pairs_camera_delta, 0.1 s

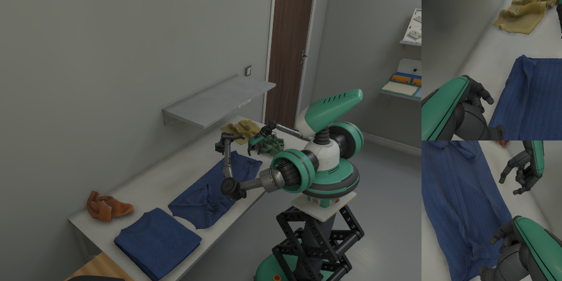R 281 85 1922, 2 84 54, -98 11 -14, 26, tips 15 19 124, 15 76 125, 6 44 74, -10 40 66, -21 39 59. L 86 94 1860, 3 86 52, 27 49 -83, 26, tips 15 -19 124, 15 -75 125, 6 -44 74, -10 -40 66, -21 -39 59. Base. Camera 1170, -2 -85 -53

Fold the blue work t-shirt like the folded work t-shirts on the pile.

R: position x=+5 y=+7 z=+1 rotation rx=+0.0 ry=+2.0 rz=+0.6 grip=-1 thumb thumb_x=+0 thumb_y=-1 thumb_z=+0 index index_x=+0 index_y=+0 index_z=+0 middle middle_x=+0 middle_y=+0 middle_z=+0 ring ring_x=+0 ring_y=+0 ring_z=+0 little little_x=+0 little_y=+0 little_z=+0 | L: position x=+12 y=-10 z=+45 rotation rx=+0.6 ry=+1.0 rz=+1.2 grip=-1 thumb thumb_x=+0 thumb_y=+0 thumb_z=+0 index index_x=+0 index_y=+0 index_z=+0 middle middle_x=+0 middle_y=+0 middle_z=-1 ring ring_x=+0 ring_y=+0 ring_z=+0 little little_x=+0 little_y=+0 little_z=+0 | base forward=+0 left=+0 turn_left=+0.0
